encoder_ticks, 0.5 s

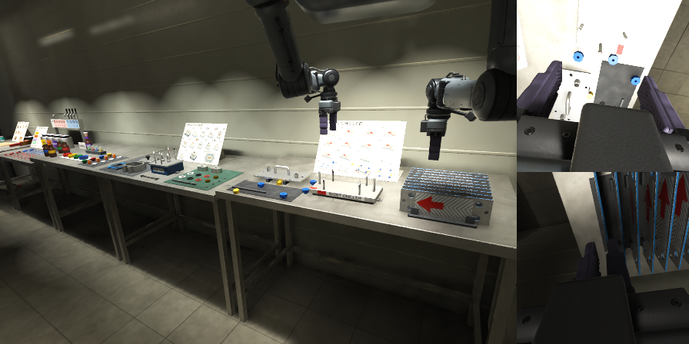R joints -16 0 -2 109 -5 -94 -66, 340 -225 228, 0 0 -100, 96 -29 0, 14. L joints 28 -7 3 65 -67 -99 -39, 540 128 286, 0 0 -100, -96 28 0, 94. Torso joints 786. Base. Camera -701 33 505, 90 31 -30, 30 -95 -8
1870,2050,2022,3292,1988,982,1298,14,2368,1963,2085,2792,1286,922,1604,94,786,0,0,2048

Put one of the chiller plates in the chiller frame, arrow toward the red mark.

1869,2057,2009,3293,2032,982,1270,14,2368,1963,2085,2793,1290,922,1601,94,735,0,0,2048
